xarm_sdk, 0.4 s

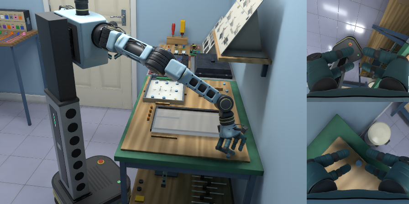R 294 -808 40, 0 -41 -91, -100 0 0, 29, tips 19 -22 109, 19 23 109, -19 22 109, -19 -23 109. L 373 288 113, 0 0 -100, 86 -51 0, 15, tips 19 16 109, 19 -15 109, -19 -15 109, -19 16 109. Base. Camera -547 -1335 777, 54 69 -47, 79 -61 2
right.set_servo_cartesian([294.3, -808.3, 40.3, 179.9, -23.9, -89.7])
right.set_gripper_position(218)
right.move_thumb(18.6, -22.3, 109.3)
right.move_index(18.6, 22.6, 109.4)
right.move_middle(-18.6, 22.3, 109.1)
right.move_ring(-18.6, -22.8, 109.1)
left.set_servo_cartesian([372.5, 288.3, 113.1, -180.0, -0.1, 59.1])
left.set_gripper_position(111)
left.move_thumb(18.6, 15.6, 109.0)
left.move_index(18.6, -15.2, 109.1)
left.move_middle(-18.6, -15.4, 109.3)
left.move_ring(-18.6, 15.6, 109.3)
base.move(0.0, 0.0, 0.0)

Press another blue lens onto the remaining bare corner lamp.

right.set_servo_cartesian([292.3, -805.9, 21.8, 179.8, -23.9, -89.6])
right.set_gripper_position(128)
right.move_thumb(18.6, -14.9, 106.3)
right.move_index(18.6, 12.8, 105.4)
right.move_middle(-18.6, 12.4, 105.1)
right.move_ring(-18.6, -12.9, 105.1)
left.set_servo_cartesian([372.5, 288.3, 113.1, -180.0, 0.0, 59.1])
left.set_gripper_position(114)
left.move_thumb(18.6, 15.8, 109.1)
left.move_index(18.6, -15.4, 109.2)
left.move_middle(-18.6, -15.6, 109.4)
left.move_ring(-18.6, 15.8, 109.5)
